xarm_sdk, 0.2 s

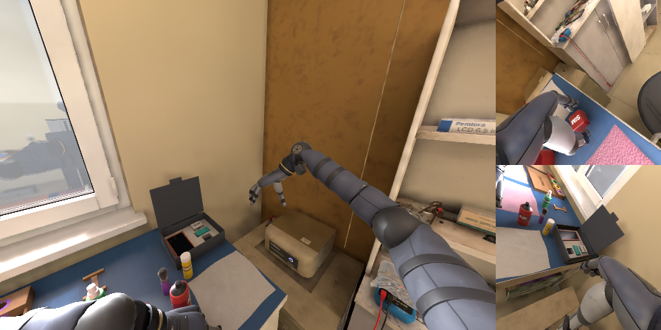R 655 -201 971, 0 0 -100, 31 95 0, 96, tips 15 -12 123, 21 106 124, 4 106 125, -13 107 122, -28 104 102. L 354 58 803, 7 4 -100, -19 98 3, 53, tips 20 -32 123, 21 -102 125, 3 -99 126, -10 -38 58, -21 -38 54. Base. Camera 142 -19 1307, 93 -19 -33, -20 -98 0
right.set_servo_cartesian([655.2, -201.0, 970.9, 179.8, 0.0, 161.9])
right.set_gripper_position(850)
right.move_thumb(14.9, -12.0, 123.1)
right.move_index(21.1, 105.6, 124.2)
right.move_middle(4.0, 106.3, 125.3)
right.move_ring(-12.5, 106.7, 121.6)
right.move_little(-28.1, 104.4, 102.2)
left.set_servo_cartesian([354.0, 58.2, 803.0, 178.5, 4.1, -169.2])
left.set_gripper_position(468)
left.move_thumb(20.3, -32.5, 122.7)
left.move_index(20.8, -102.1, 125.4)
left.move_middle(3.3, -98.5, 126.4)
left.move_ring(-10.1, -38.2, 58.4)
left.move_little(-21.3, -37.5, 54.5)
base.move(0.0, 0.0, 0.0)

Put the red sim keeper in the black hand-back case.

right.set_servo_cartesian([655.2, -200.9, 970.9, 179.8, 0.0, 161.9])
left.set_servo_cartesian([354.0, 58.2, 803.1, 178.5, 4.1, -169.2])
left.set_gripper_position(471)
left.move_thumb(15.8, -35.4, 123.8)
left.move_index(21.2, -101.6, 125.4)
left.move_middle(3.7, -104.5, 125.4)
left.move_ring(-10.2, -38.1, 58.5)
left.move_little(-20.8, -37.6, 54.3)
